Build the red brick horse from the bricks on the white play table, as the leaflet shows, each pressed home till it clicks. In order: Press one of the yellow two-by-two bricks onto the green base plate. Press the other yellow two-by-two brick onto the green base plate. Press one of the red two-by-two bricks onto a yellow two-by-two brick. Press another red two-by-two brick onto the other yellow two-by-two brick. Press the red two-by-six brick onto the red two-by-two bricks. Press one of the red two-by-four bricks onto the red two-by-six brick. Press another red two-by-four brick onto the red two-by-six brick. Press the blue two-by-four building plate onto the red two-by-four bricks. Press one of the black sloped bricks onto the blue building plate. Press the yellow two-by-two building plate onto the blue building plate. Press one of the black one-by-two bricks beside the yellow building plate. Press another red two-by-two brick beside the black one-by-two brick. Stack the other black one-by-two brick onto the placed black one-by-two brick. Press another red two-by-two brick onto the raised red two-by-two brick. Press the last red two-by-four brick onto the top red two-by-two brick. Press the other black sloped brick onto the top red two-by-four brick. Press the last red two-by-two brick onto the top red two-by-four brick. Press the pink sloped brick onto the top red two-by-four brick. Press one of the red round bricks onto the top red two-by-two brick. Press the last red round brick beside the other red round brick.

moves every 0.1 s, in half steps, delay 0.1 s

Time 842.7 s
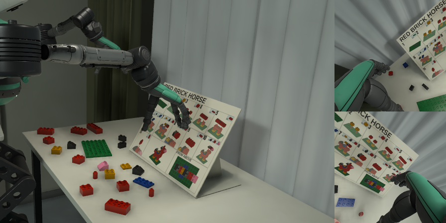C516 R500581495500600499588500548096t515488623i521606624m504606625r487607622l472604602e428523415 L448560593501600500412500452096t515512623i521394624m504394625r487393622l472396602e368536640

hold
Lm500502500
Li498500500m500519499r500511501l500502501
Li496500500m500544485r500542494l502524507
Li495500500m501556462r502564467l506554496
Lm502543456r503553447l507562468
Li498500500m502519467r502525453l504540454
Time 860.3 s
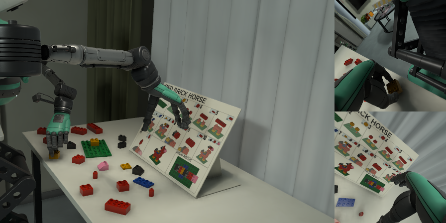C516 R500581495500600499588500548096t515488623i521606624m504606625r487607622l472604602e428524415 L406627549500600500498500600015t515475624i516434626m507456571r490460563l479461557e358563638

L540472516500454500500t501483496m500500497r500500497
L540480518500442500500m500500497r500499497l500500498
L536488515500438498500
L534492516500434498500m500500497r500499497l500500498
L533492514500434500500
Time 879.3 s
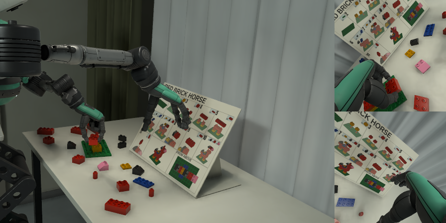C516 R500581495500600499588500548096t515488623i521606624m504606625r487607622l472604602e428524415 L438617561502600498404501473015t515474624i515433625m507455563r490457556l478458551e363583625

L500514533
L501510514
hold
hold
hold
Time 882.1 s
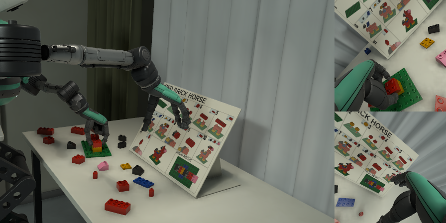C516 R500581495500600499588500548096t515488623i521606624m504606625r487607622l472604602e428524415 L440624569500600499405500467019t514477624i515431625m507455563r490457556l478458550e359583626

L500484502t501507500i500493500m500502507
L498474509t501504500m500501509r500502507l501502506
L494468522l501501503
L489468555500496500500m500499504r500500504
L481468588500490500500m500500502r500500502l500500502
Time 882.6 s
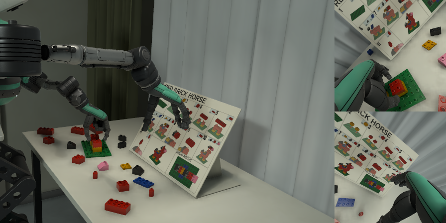C516 R500581495500600499588500548096t515488623i521606624m504606625r487607622l472604602e428524415 L439620572500600500405500467028t515483624i515424625m507457572r490459562l478460556e359580628

L475474609500486500500m500500502r500500502
L473482620500482500500i500501500r500500502e425448544
L474490622500478502500r500500502l500500502e424444540
L474494624500478502500
L474502624500480500500
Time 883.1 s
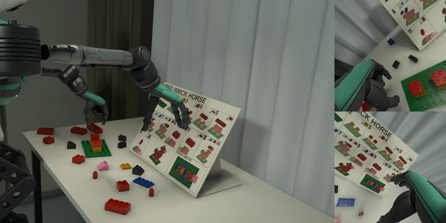C516 R500581495500600499588500548096t515488623i521606624m504606625r487607622l472604602e428524415 L433614600500600500411500454027t515483624i515424625m507457574r490459565l478461558e341568639

L473512620500480500500l501500501
L477526600500484500500
L483538575502488500500
L490540543
L495534517
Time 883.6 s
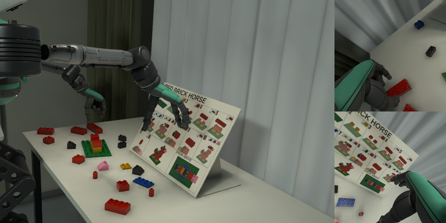C516 R500581495500600499588500548096t515488623i521606624m504606625r487607622l472604602e428524415 L427618629500600500419500441027t515483624i515424625m507457574r490459566l479461560e326559642

L499518504
hold
L500500498
hold
hold
L500500500
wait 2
L500500500
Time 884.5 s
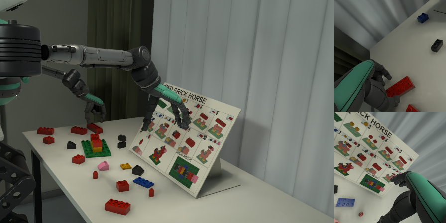C516 R500581495500600499588500548096t515488623i521606624m504606625r487607622l472604602e428524415 L426623631500600500420500440027t515483624i515424625m507457574r490459566l479461560e325560642

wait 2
L496516499500498500500
L492530500500496500500t500497500i500503500
L494534499t500495500i500505500
L498528498i500505500
L500518498t500496500i500505500
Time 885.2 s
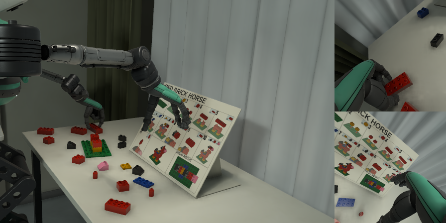C516 R500581495500600499588500548096t515488623i521606624m504606625r487607622l472604602e428524415 L425630631500600500421500439021t515479624i515428625m507457574r490459566l479461560e325562641

Lt500497500i500505500
L500502500t500497500i500505500
Lt500496500i500506500
Lt500499500i500502500
Lt501492498i502509497m500500499r500500499l500500499
L500498500t502484496i503517495m500500497r500500497l500500497
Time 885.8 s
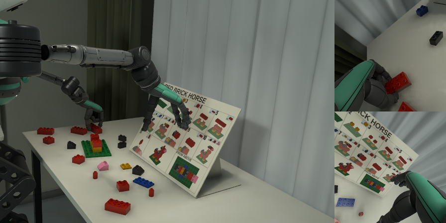C516 R500581495500600499588500548096t515488623i521606624m504606625r487607622l472604602e428524415 L425631631500600500421500439017t515476624i515432626m507457574r490459566l479461560e326563641

L500484498t502479494i503521493
L502466491m500500497r500500497
L505448466500504500500t502478494m500500497r500500497l501499498e509486506
L510438439500510500500m500500497l501499498
L515446411500516500500m500500497r500500497l501499498
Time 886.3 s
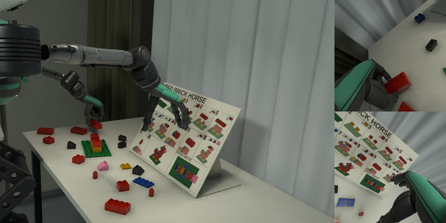C516 R500581495500600499588500548096t515488623i521606624m504606625r487607622l472604602e428524415 L426621624500600500419500442015t515475624i515434625m507456569r490459562l479460555e327561642

L519460392500520500500m500500497r500500497l500500498
L519472384500522502500
L521478383500522500500m500500497r500499497l500500498
L521482382500522500500e573540477
L519488384500520500500m500500497r500499498l500499498e578538472
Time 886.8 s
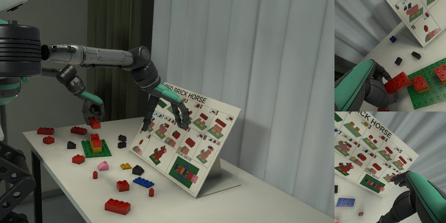C516 R500581495500600499588500548096t515488623i521606624m504606625r487607622l472604602e428524415 L432613593500600501409500459015t515475624i515434625m507456565r490459558l479460553e343571638

L520494398500516500500e573536467
L518504419500512500500m500499498r499499499e561532467
L516512450
L510518478
L505512495
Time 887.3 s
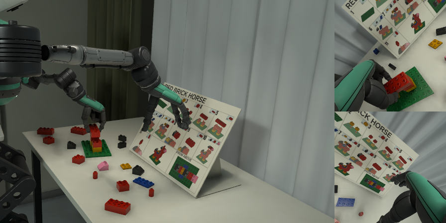C516 R500581495500600499588500548096t515488623i521606624m504606625r487607622l472604602e428524415 L436614575500600501406500467015t515475624i515434625m507455563r490458557l478459551e356578631

hold
hold
hold
L501508506498502500500
L502516512498504500500
L504514511
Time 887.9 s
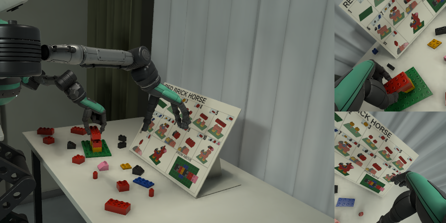C516 R500581495500600499588500548096t515488623i521606624m504606625r487607622l472604602e428524415 L437616575500600500406500467015t515475624i515434625m507455563r490458556l478459551e356578631

L504510507
L501508504
L500506502
hold
hold
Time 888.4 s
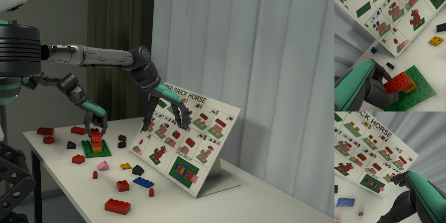C516 R500581495500600499588500548096t515488623i521606624m504606625r487607622l472604602e428524415 L437619577500600500405500468015t515475624i515434625m507455563r490458557l478459551e354578631

L500506500t502477493i504522492r500499499
L500510500t502475492i504524491
L498518500
L498526500
L498526500
hold
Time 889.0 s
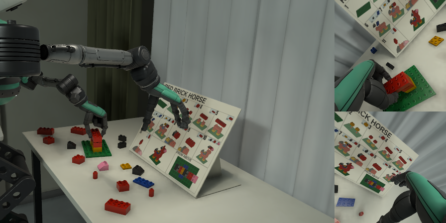C516 R500581495500600499588500548096t515488623i521606624m504606625r487607622l472604602e428524415 L437620577501600500405501468015t515475624i515435625m507455563r490457556l478459551e354579631

hold
Rm500499500
Ri498500500m500485500r500492501l500499501
Ri496500500m500453485r500462496l502480507
Ri495500500m501444465r502437471l505448498
Rm502456453r502445450l507437472
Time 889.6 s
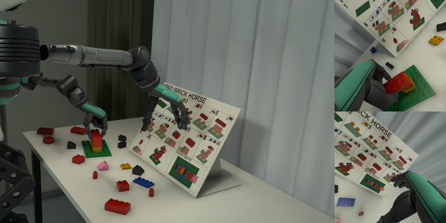C516 R500581495500600499588500548093t515488623i519606624m504588624r487595623l472600605e428524415 L437620577501600500405501468015t515475624i515435625m507455563r490457556l478459551e354579631

Ri498500500m502481463r502471450l505457452
Rr501494471l503484462
Rl500499483
Rr501501497l500501495
Rm500500499l500501497 L498514500t501487497i502513497
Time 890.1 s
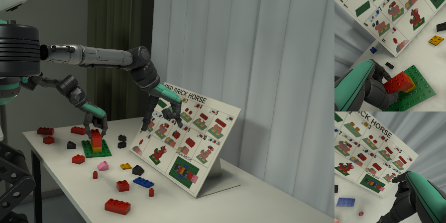C516 R500581495500600499588500548072t515488623i516605624m506544575r490540568l479538564e428524415 L437620577501600500405501468015t515475624i515435625m507455563r490457556l478459551e354579631

Rl500501497 L500504500t500499500i500501500
Rl501500498 L500500500t500501500i500499500
Lt500502500i500499500
Lt500502500i500498500
L500500500t500502500i500498500
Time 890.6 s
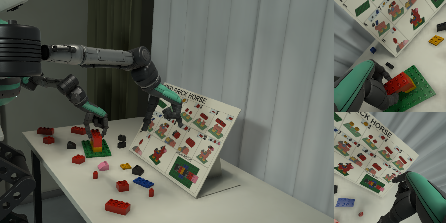C516 R500581495500600499588500548072t515488623i516605624m506544574r491541566l479539560e428524415 L437620577500600500405500468019t515478624i515432625m507455563r490457556l478459551e354579631

L500494500t500506500i500491500m500501504r500501504l500501502
L500488500t500505500m500502507l500502505
L499480504m500502508r500502507
L500470510m499500506
L500460531m499499505r500499503l501500502
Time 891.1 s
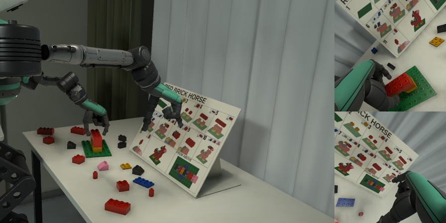C516 R500581495500600499588500548072t515488623i516605624m506544574r491541566l479539559e428524415 L437617578500600500405500468027t515483624i515424625m507457570r490459562l478461556e354578631

L498450562r500500502l501500502e474458532
L497444588r500500502e457444541
L496444603l500500502e445442540
L498448611e441444532
L498450613r500501501e442444526
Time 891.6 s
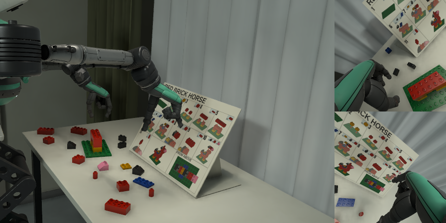C516 R500581495500600499588500548072t515488623i516605624m506544574r491541566l479539559e428524415 L437602601500600500405500468029t515483624i515423625m506456574r490459565l478461559e343564641

L497454615l501500501
L497454615
L497456615
L497458615
L497460609
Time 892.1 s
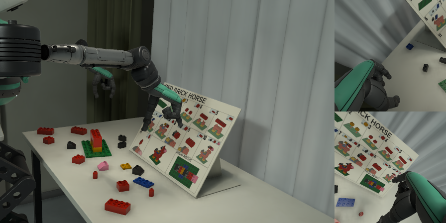C516 R500581495500600499588500548072t515488623i516605624m506544574r491541566l479539559e428524415 L436591629500600500405500469029t515483624i515423625m506456574r490460566l479461559e332554644

L499466594
L498476572
L498486549
L499494527
L500498510
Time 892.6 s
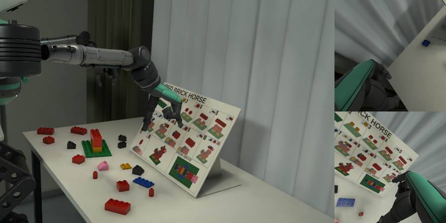C516 R500581495500600499588500548072t515488623i516605624m506544574r491541566l479539559e428524415 L435584649500600500405500469029t515483624i515423625m506456574r490460566l479461559e329550645

hold
hold
R493502516511504506500t500503501i499498501
R482502534526510515500t500508501i499492501
R474500554540514525500t500511501i500488501
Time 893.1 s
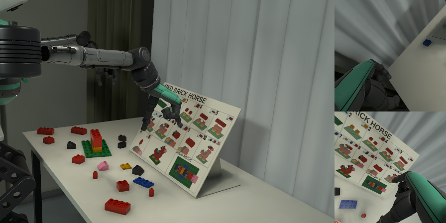C516 R499582497497600505589501546070t515489623i515604624m506544574r491541566l479539559e429524415 L436584650500600500405500469029t515483624i515423625m506456574r490460566l479461559e329550645

R469496568551518530500t500511500i500489500
R465488579559522539500t500512500
R464476585562524547500t500512500i500492499
R466468586563526550500t500514500i500488500
R470460582564526552500t500512500i500487500
